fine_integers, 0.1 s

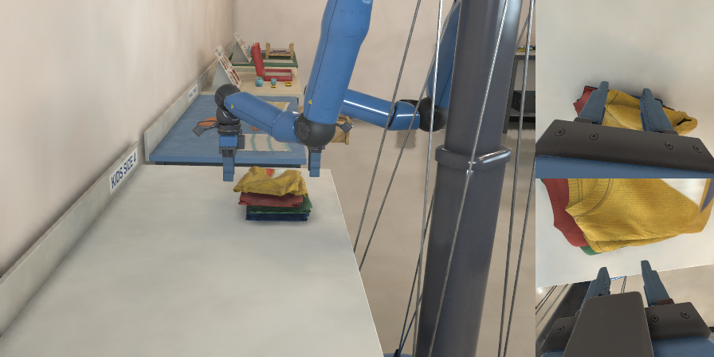R 339 68 125, 0 0 -100, 80 -60 0, 49. L 482 269 110, 0 -1 -100, 80 -60 1, 49. Base. Camera -807 1113 605, 75 -58 -31, -60 -80 2
33902,6847,12452,-28080,-14033,30,4908,48209,26934,10984,28072,13934,22,4876,0,0,0

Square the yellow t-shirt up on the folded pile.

33307,6198,11125,-28080,-14033,32,5508,48692,27114,10054,28072,13934,20,5576,-8,1,1
